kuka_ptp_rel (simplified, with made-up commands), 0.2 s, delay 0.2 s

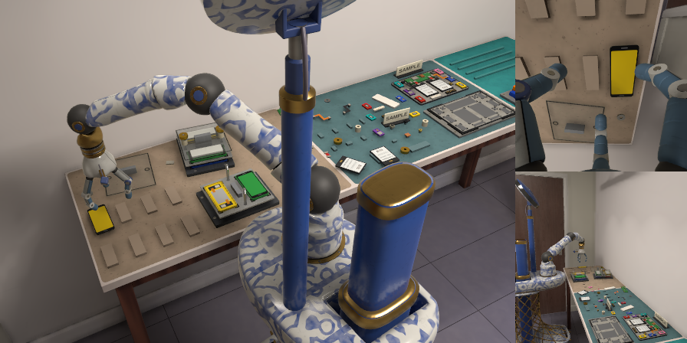R joints -21 53 34 64 -28 72 2, 515 362 107, -3 -2 -100, 63 77 -4, 91, tips 0 -54 147, 46 27 146, -47 27 147. Torso joints 550. Base. Camera -598 571 1046, 65 -41 -64, -56 -83 -4

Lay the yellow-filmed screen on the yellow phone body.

PTP_REL {A1 -2.64, A2 6.13, A3 0.94, A4 -8.05, A5 -2.45, A6 1.20, A7 -12.57}
GRIP(91.7)
